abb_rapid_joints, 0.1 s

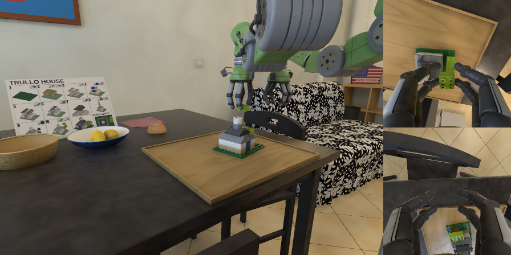R joints 20 -13 70 55 121 146 -77, 477 -339 150, 0 0 -100, -100 2 0, 45, tips 18 -30 146, 18 30 147, -18 30 146, -18 -30 147. L joints -37 4 61 45 122 144 -97, 463 -89 165, 0 1 -100, 24 -97 -1, 25, tips 19 21 147, 18 -20 146, -18 -22 147, -18 22 147. Torso joints 702. Base. Camera -137 540 303, 80 -54 -26, -56 -83 -1
T_ROB_R: MoveAbsJ [19.6,-12.8,70.0,54.6,121.4,146.1,-77.2], vmax, fine, tool0;
T_ROB_R: g_MoveTo 44.7;
T_ROB_R: Set_thumb [18.4,-30.5,146.5];
T_ROB_R: Set_index [18.4,30.2,146.6];
T_ROB_R: Set_middle [-18.4,30.3,146.3];
T_ROB_R: Set_ring [-18.4,-30.3,146.7];
T_ROB_L: MoveAbsJ [-37.0,4.0,61.4,45.3,122.4,144.2,-96.7], vmax, fine, tool0;
T_ROB_L: g_MoveTo 25.2;
T_ROB_L: Set_thumb [18.6,20.7,146.6];
T_ROB_L: Set_index [18.4,-20.5,146.5];
T_ROB_L: Set_middle [-18.4,-21.6,146.5];
T_ROB_L: Set_ring [-18.4,21.9,146.8];
Set_torso [702.2];
Set_base [0.0,0.0,0.0];

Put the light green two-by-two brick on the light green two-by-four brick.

T_ROB_R: MoveAbsJ [19.6,-12.8,70.0,54.6,121.4,146.2,-77.2], vmax, fine, tool0;
T_ROB_R: g_MoveTo 44.4;
T_ROB_R: Set_thumb [18.4,-30.2,146.4];
T_ROB_R: Set_index [18.4,30.2,146.5];
T_ROB_R: Set_middle [-18.4,30.4,146.2];
T_ROB_R: Set_ring [-18.4,-30.4,146.6];
T_ROB_L: MoveAbsJ [-38.2,6.3,56.0,46.4,126.2,139.5,-94.4], vmax, fine, tool0;
T_ROB_L: g_MoveTo 25.3;
T_ROB_L: Set_thumb [18.6,20.8,146.7];
T_ROB_L: Set_index [18.4,-20.6,146.2];
T_ROB_L: Set_middle [-18.4,-12.6,144.5];
T_ROB_L: Set_ring [-18.4,12.9,144.7];
